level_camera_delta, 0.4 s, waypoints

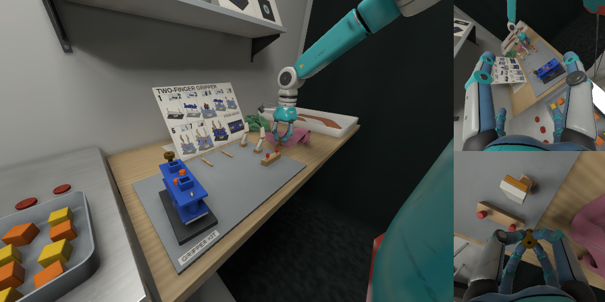R 213 236 554, -1 100 -2, 91 1 40, 18, tips 0 -16 123, 16 0 123, 0 16 123, -16 0 122. L -298 -84 101, 66 46 60, 67 0 -74, 126, tips 0 73 123, 73 0 123, 0 -73 123, -73 0 123. Base. Head -42 28. Camera 1181, 0 47 88, 100 0 0

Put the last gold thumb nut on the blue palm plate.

R496432493500493499485t500513493i481500490m500481490r518500490 L500500500500500500500 B500500500
